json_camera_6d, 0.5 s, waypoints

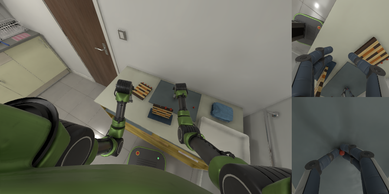R 287 -5 967, 0 54 84, -33 79 -51, 3, tips 0 -10 146, 12 9 147, -12 11 147. L -122 5 765, 0 54 84, -5 -84 54, 35, tips 0 27 145, 12 -25 146, -12 -25 147. Base. Camera 835, 0 -54 -84
{"right": {"position": [0.287, -0.005, 0.967], "rotation": [0.943, 0.282, -0.176, -0.333, 0.793, -0.511], "gripper": 0.003, "thumb": [0.000, -0.010, 0.146], "index": [0.012, 0.009, 0.147], "middle": [-0.012, 0.011, 0.147]}, "left": {"position": [-0.122, 0.005, 0.765], "rotation": [-0.999, 0.044, -0.024, -0.050, -0.838, 0.543], "gripper": 0.035, "thumb": [0.000, 0.027, 0.145], "index": [0.012, -0.025, 0.146], "middle": [-0.012, -0.025, 0.147]}, "base": [0.000, 0.000, 0.000]}

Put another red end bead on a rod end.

{"right": {"position": [0.277, -0.025, 0.916], "rotation": [0.943, 0.282, -0.176, -0.333, 0.793, -0.510], "gripper": 0.000, "thumb": [0.000, -0.005, 0.144], "index": [0.012, 0.007, 0.146], "middle": [-0.012, 0.008, 0.146]}, "left": {"position": [-0.122, 0.005, 0.765], "rotation": [-0.999, 0.044, -0.025, -0.050, -0.838, 0.543], "gripper": 0.035, "thumb": [0.000, 0.027, 0.145], "index": [0.012, -0.026, 0.146], "middle": [-0.012, -0.026, 0.146]}, "base": [0.000, 0.000, -0.001]}
